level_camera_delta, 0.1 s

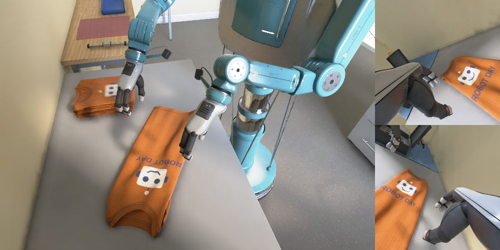R -170 498 576, 0 100 -6, -45 -5 -89, 62, tips 15 8 124, 21 85 125, 4 85 125. L 20 498 410, -8 100 -3, 54 7 84, 62, tips 15 -8 125, 21 -85 125, 4 -85 126. Base. Camera 652, 0 72 70, 100 0 0

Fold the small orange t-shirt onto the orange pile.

R495496476501488498501t500500500i500500500m500500500 L487495516502491499501t500500500i500500500m500500500 B500500500
